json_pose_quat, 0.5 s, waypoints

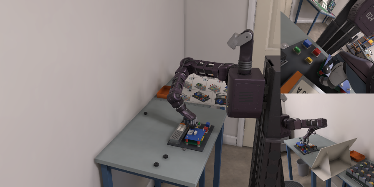R 310 -87 62, 0 0 -100, -96 26 0, 19, tips 13 20 104, 14 66 106, 5 37 62, -8 34 55, -18 33 50. Base. Camera 287 1503 992, 17 -90 -41, -98 -17 -5
{"arm": {"position": [0.310, -0.087, 0.062], "rotation": [0.003, 0.607, -0.795, 0.000], "gripper": 0.019, "thumb": [0.013, 0.020, 0.104], "index": [0.014, 0.066, 0.106], "middle": [0.005, 0.037, 0.062], "ring": [-0.008, 0.034, 0.055], "little": [-0.018, 0.033, 0.050]}, "base": [0.000, 0.000, 0.000]}

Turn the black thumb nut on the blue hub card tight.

{"arm": {"position": [0.293, -0.067, 0.062], "rotation": [0.000, 0.605, -0.796, 0.001], "gripper": 0.016, "thumb": [0.013, 0.018, 0.104], "index": [0.013, 0.058, 0.105], "middle": [0.005, 0.036, 0.062]}}
